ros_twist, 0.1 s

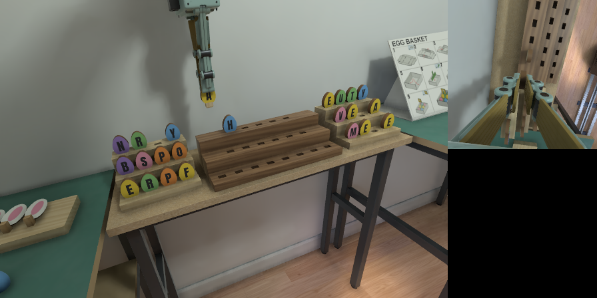R 969 93 1041, 0 1 -100, -100 -3 0, 10. Base. Camera 370 234 1144, 86 -24 -44, -32 -94 -11

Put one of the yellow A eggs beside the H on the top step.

twist: {linear: {x: -0.029, y: -0.209, z: -0.059}, angular: {x: 0.03, y: -0.06, z: -0.08}}
gripper: {position: 0.000}
cmd_vel: {linear: {x: 0.000, y: 0.000}, angular: {z: 0.00}}
